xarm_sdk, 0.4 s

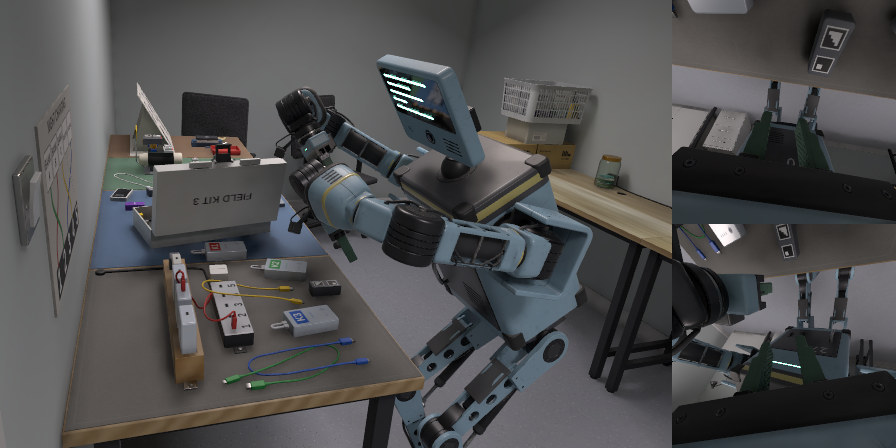R 412 -94 264, -44 44 -78, -12 -89 -44, 30. L 405 18 124, -52 9 -85, -13 -99 -3, 30. Base. Camera 875 1070 630, -35 -87 -35, -94 34 9
right.set_servo_cartesian([411.7, -94.1, 263.6, -150.8, 26.5, 6.2])
right.set_gripper_position(229)
left.set_servo_cartesian([404.6, 18.0, 124.3, -178.3, 31.6, -6.7])
left.set_gripper_position(234)
base.move(0.0, 0.0, 0.0)

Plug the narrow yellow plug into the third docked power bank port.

right.set_servo_cartesian([485.6, -93.4, 236.7, -150.9, 26.5, 6.2])
left.set_servo_cartesian([485.6, 27.5, 103.3, -171.1, 37.6, -2.1])
base.move(0.3, 0.0, 0.0)
